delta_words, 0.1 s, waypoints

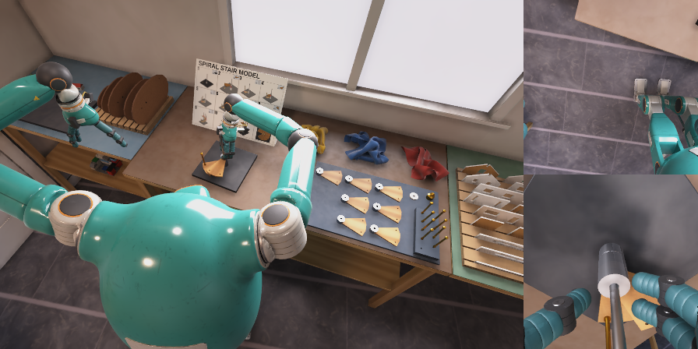R -154 900 747, -24 96 -13, 37 -3 -93, 31, tips 0 -24 145, 12 24 146, -12 24 146. L -506 666 592, 0 100 0, 100 0 -6, 126, tips 0 75 145, 12 -74 147, -12 -74 147. Base. Camera 992, 0 82 58, 100 0 0

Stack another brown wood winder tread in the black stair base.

R right 1 up 88 tipright 1 open 1t500499500i500500500m500500500 L right 0 B500500500
